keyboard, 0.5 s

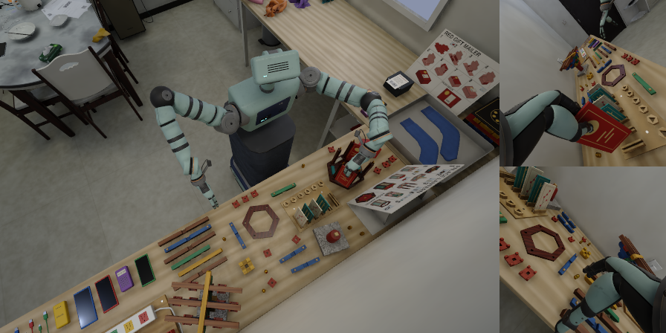R -225 1098 389, 0 100 0, 51 0 -86, 81, tips 13 -10 103, 18 89 104, 3 90 105. L 376 989 453, -1 100 -8, 70 6 71, 0, tips 13 -34 103, 18 -44 105, 4 -43 106. Base. Camera 2052, -4 90 44, 100 4 0

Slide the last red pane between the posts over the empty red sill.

L> d43 r56 w61 k3 q12 j1
